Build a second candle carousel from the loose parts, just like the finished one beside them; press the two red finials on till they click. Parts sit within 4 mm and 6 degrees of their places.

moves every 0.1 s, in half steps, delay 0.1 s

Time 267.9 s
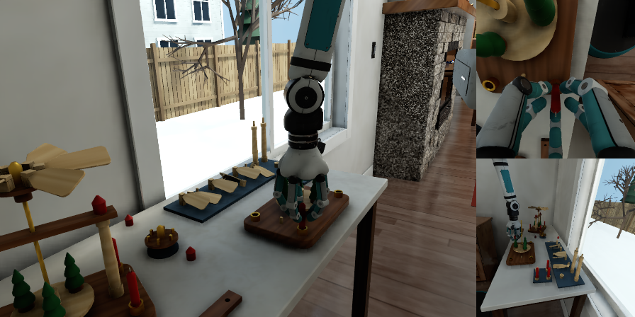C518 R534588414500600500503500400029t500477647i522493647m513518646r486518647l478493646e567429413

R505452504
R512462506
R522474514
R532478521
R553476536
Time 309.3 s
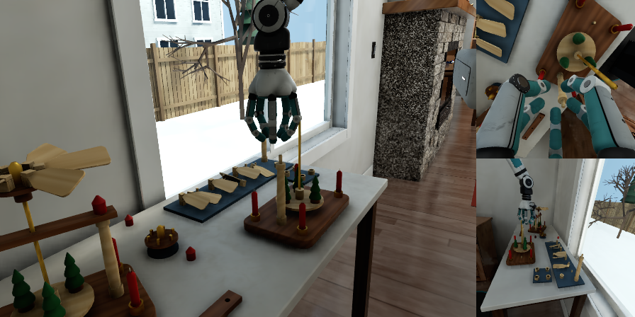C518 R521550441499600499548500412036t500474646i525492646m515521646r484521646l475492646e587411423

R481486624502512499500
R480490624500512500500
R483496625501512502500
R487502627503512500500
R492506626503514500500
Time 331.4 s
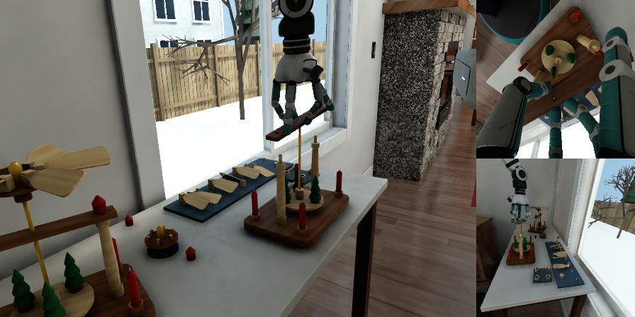C518 R537544446504600509424498565028t500477647i600467640m513518646r487518645l400468640e599404422

hold
hold
R504532502
R504564502
R501562502
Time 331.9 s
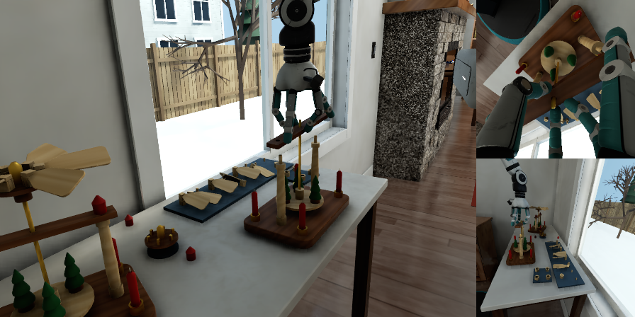C518 R538550446504600509424498565028t500477647i600467640m513517646r487518645l400468640e596405423

R503544500
R504532499498500501500
R504532499t500518490m500487495r499489496
R503522500
R501504502t500505498m492498498r508498498
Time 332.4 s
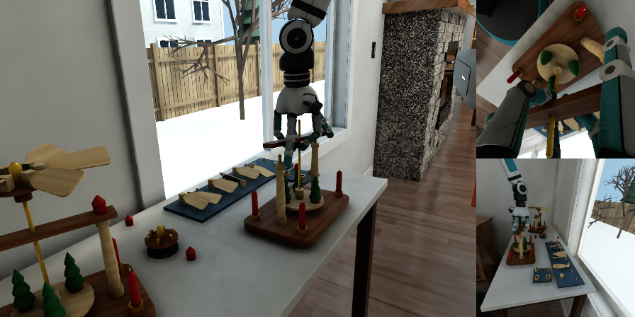C518 R538562446505600508424498565010t500492639i600467640m513506641r486509642l400468640e587412426

Rt500499502m493503500r507502500
Rt500497503m496504501r504503501
Rt500497503i499500501m502502503r498501502
Rt500496503m501503503r499503502
Rt500498502
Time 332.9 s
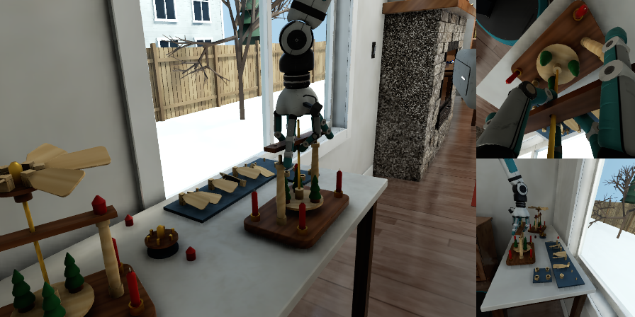C518 R538562446504600508424498565008t500490642i600467640m508509643r490511643l400468640e586412426

Rm499500500r501501500
Rt500501500i501500499r501499500
Rt500502499m499499499
R503498500498498501500
R503498500495492503500t500502499m499499499r501498499
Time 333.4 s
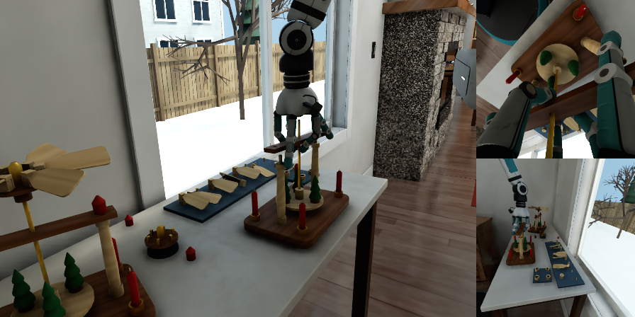C518 R538562446504600508424498565010t500489643i596469643m508510643r491512644l400468640e586412426

R504498502491488504500m499499500
R504498502489486505500
R504498502491488504500
hold
Rm499499499
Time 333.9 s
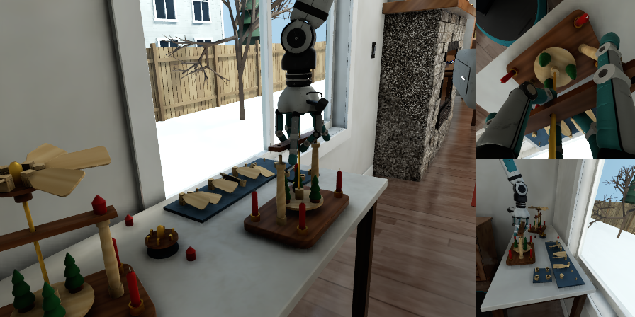C518 R538561446500600501418500558008t500490643i595469643m507509644r492511643l400468640e588411428

Rt500501500m499498499r501499500
hold
R502498499502500499500t500502499
R504500495507498495500t500503499m498498499r502498499
R505500494508498494500
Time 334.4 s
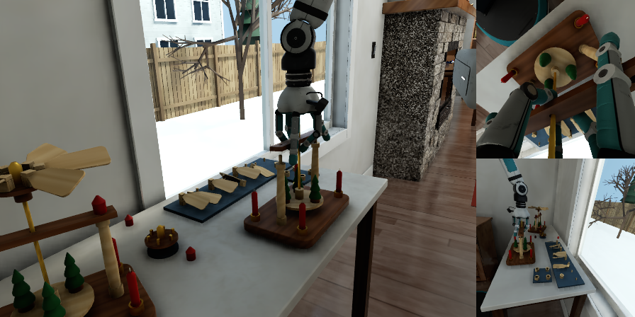C518 R538562445501600502418500557006t500491643i595469643m507508643r492510644l400468640e587412428

Rm498498499
Rt500503498m498497498r503497498
hold
Rm498498499r503496498
Rt500502499r502496498
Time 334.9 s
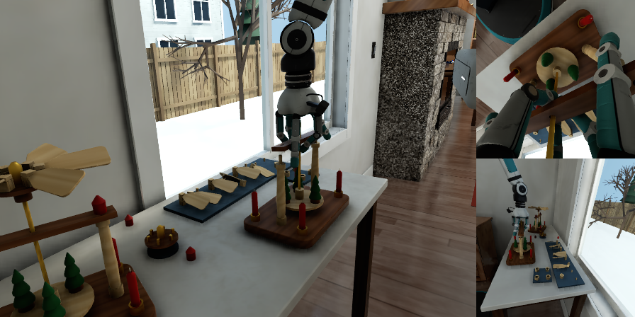C518 R538562445503600504418500557003t500492642i595469643m506507642r493510643l400468640e587412427

R500498500498504504500
R500498500495506506500
R503498500493506505500t500503499
R503498500495504503500
R502502499
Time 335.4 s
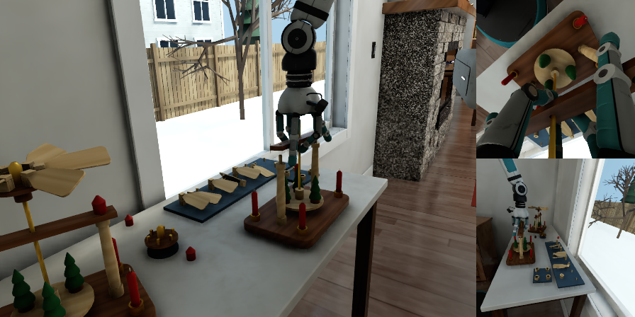C518 R538562445500600501420500560003t500492643i595469643m505506643r493509643l400468640e587411428

R503506500t500504498m498498499r502496498
R503510500m498497499
R503510500t500504498r503495498
Rm499497498r503495497
Rr502495498
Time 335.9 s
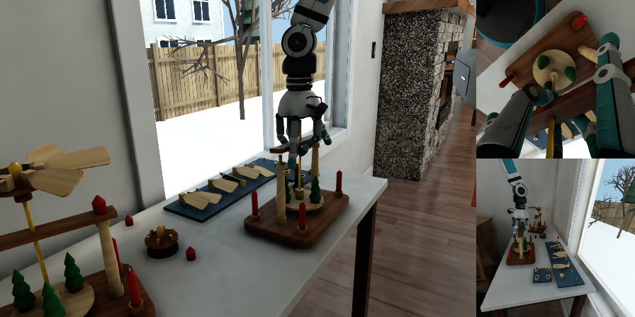C518 R538564444500600501420500560001t500493643i595469643m504506643r493509643l400468640e586412428

Rm499497498
hold
Rt500502499i503499498m499499499r502497498
Rt500501500i501500500m499500500r501500500
Rt500499500m500501500r500501500
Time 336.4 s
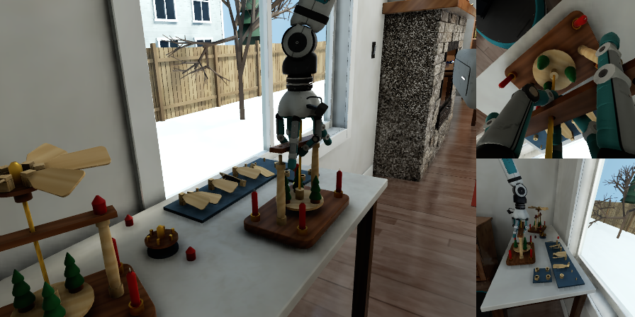C518 R538564444500600501420500560002t500492643i595469643m505506643r492509644l400468640e586412428

hold
Rt500499499r500501499
Rt500499500i499500500m501501500r499501500
Rt500493501i503499498m503505501r497504500l498499498
Rt500488502i510497493m506510502r495508501l493498495
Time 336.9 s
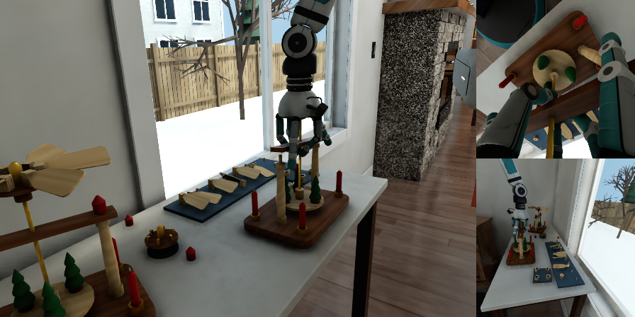C518 R538564444500600501420500560006t500491643i595469643m506507643r491511644l400468640e586413429

Rt500488503i512496492m506510503r495508502l492497494
Rt500492502i510497493m505508502r496507502l491497493
Ri507498494m503505502l494498494
Rt500498501r499501501
Ri506498495m501502501l496499496
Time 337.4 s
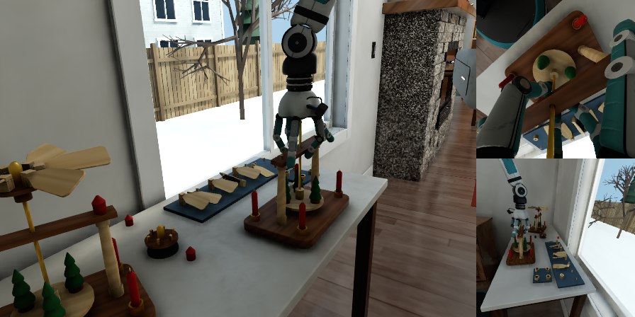C518 R538564444500600501420500560031t500477646i608465634m513519646r486520646l391465633e586413429

Rm501501500l498499498
Rl495498495
hold
hold
Rt500497500m502502500r499502500l497499498
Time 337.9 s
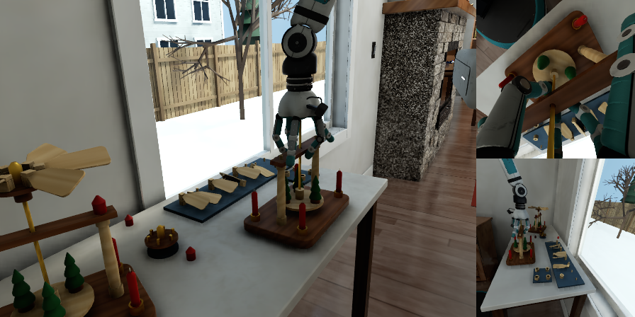C518 R538564444500600501420500560032t500476647i612464630m514520647r486520647l392464633e586413429

Rt500493500m504505500r497505500
Rt500491500m505507500r495507500l496499496
Rt500493500
Rm503504500r497504500
hold
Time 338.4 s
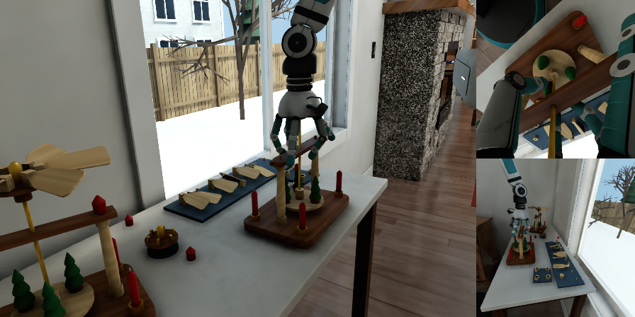C518 R538564444500600501420500560048t500468647i612464630m519526646r482526647l388463630e586413429

R503486500
R503454500
R503428500
R503418500
R501422502
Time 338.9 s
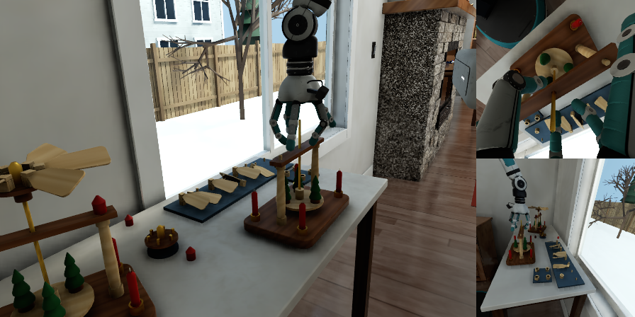C518 R538553444500600501420499560052t500466647i612464630m520528646r480528647l387463629e592408426

R501434502
R500446500
R492456496
R478466486
R454474474
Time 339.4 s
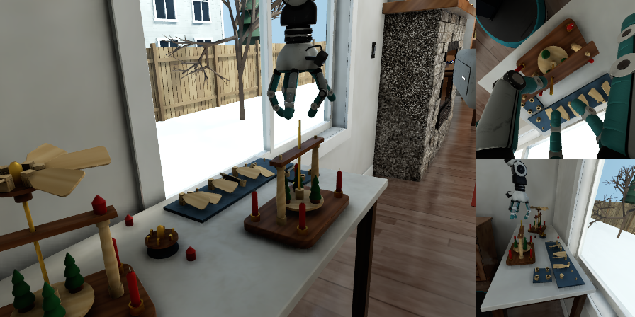C518 R536537443500600501420499560052t500466647i612464630m520528646r480528647l387463629e604402422

R435488460
R421510451
R430522454
R464514477
R494502495
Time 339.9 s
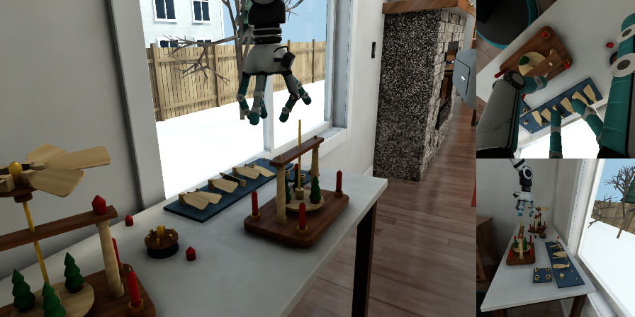C518 R518538432501600501420500560052t500466647i612464630m520528646r480528647l387463629e593406420

hold
hold
hold
hold
Rt500494502i498501502m503504502r496504502l503501503
Rt500478505i490503508m513517505r487518505l510504509
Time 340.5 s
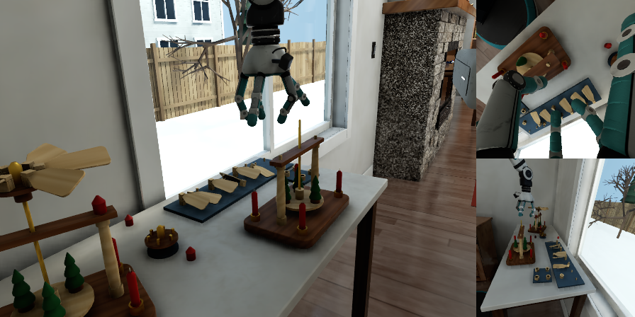C518 R518538432500600501420500560052t500466647i612464630m520528647r480528647l387463629e593407419

Rt500462503i481506513m524533503r476533503l520507514
Rt500456498i477507514m528539498r472539498l524508514
Rt500465495i482506510m521530495r479529495l519506510
Rl510503505
hold
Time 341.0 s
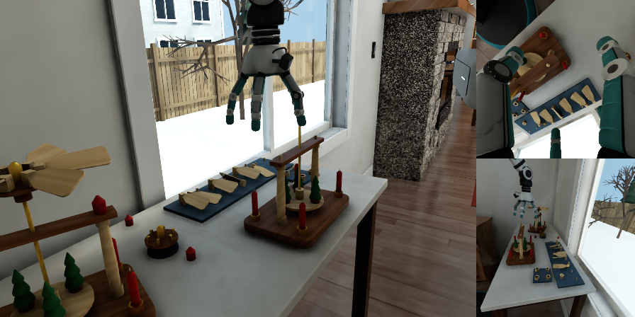C518 R518538432500600501420500560155t500415648i589471645m550569648r450569648l412472645e593407419

Rt500497499
Rt500499500
hold
R491502501t500506500i497501500m499497500r502498500l503501500
R463510499t500509500i494502500m497495500r504495500l506502500
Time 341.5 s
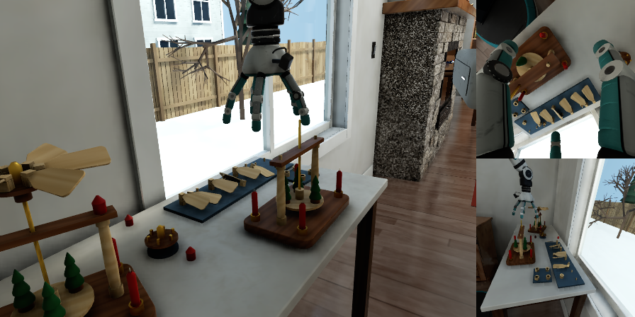C518 R518539432500600501420500560158t500410647i586472647m552573647r448572647l414472647e593407419

R437518498t500511500i491503500m495492500r505493500l509503500
R429524497t500510500i490503500m494492500r506492500l510503500
R432526497500498500500t500507500i490503500m494491500r506491500l510503500
R435530495498496501500t500505500i490503500m494491500r506491500l510503500
R438534492500494503500t500504500i490503500m493491500r506491500l510503500
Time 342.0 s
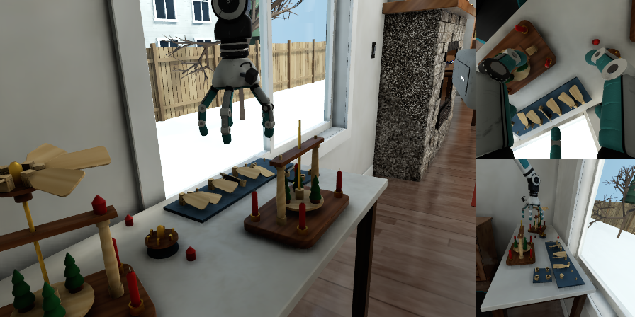C518 R500545431501600500419500559134t500425647i572477647m544561647r456561647l428477647e580416420

R440540489501490502500t500505500i489503500m493491500r507491500l511503500
R445546485501488502500t500506500i489503500m493491500r507491500l511503500
R454552481498490501500t500507500i489504500m493491500r507491500l511504500
R463554475498492501500t500508500i489504500m493491500r506491500l511504500
R470556468501494502500t500509500i489504500m493491500r507491500l511504500
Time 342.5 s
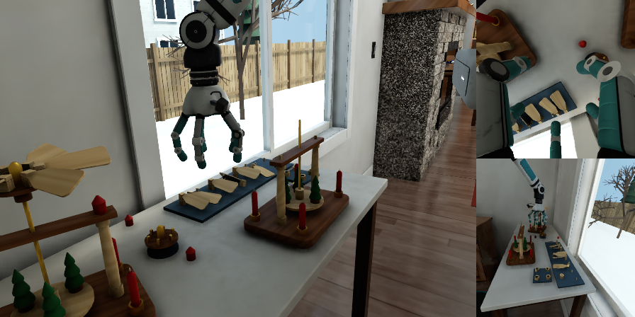C518 R485558427501600500415501552105t500434647i556482647m534547647r466547647l444482647e566431419

R474558464501496502500t500509500i489503500m493490500r507490500l511504500
R478558459500496503500t500509500i489503500m493490500r507490500l511504500
R481558460t500509500i489504500m493490500r507490500l511504500
R483558458498498501500t500510500i489504500m493490500r507490500l511503500
R484558460500498500500t500510500i489504500m493490500r507490500l511503500
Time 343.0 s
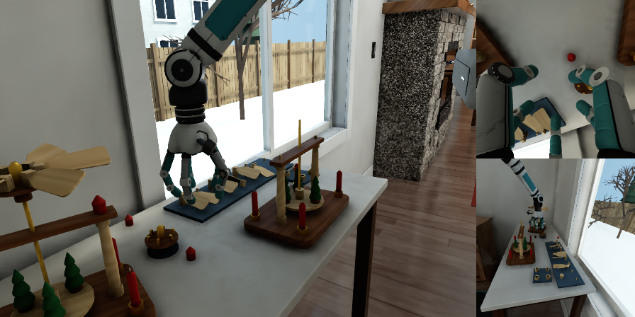C518 R478575416500600500413500549073t500448647i540487647m524533647r476533647l460487647e557445414

R485560462t500511500i489504500m493490500r507490500l512503500
R486562463500498503500t500511500i489503500m496495500r504495500l511504500
R487562465t500511499i494502499m496495499r504495499l506502499
R491552470t500511499i495501499l504502499
R497526485t500511500
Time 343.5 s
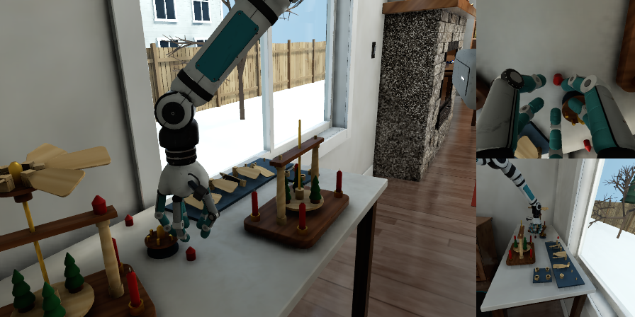C518 R473592405500600500412500547045t500465647i526491647m516523647r484523647l474492647e551461409

R500504497t500505498i490503496m494492496r506492496l510503496
Rt500499500i500501500m500500501r500499500l500500501
Rt500501500i501500501m501501501l499499501
Rt500505499i495502498m497496498r503496498l505502498
R503498500t500499501i502499501m501501501r499501501l498499501
